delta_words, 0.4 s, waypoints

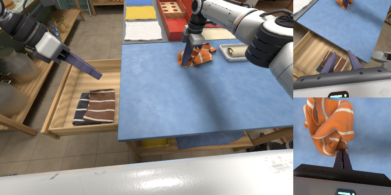R 205 434 521, 0 100 -4, 12 -4 -99, 3. L -188 308 318, 47 87 17, 65 -21 -73, 48. Base. Head -5 56. Camera 1249, 0 83 56, 100 0 0

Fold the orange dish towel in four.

R down 1 away 2 tipaway 0 open 3 L right 0 B500500500
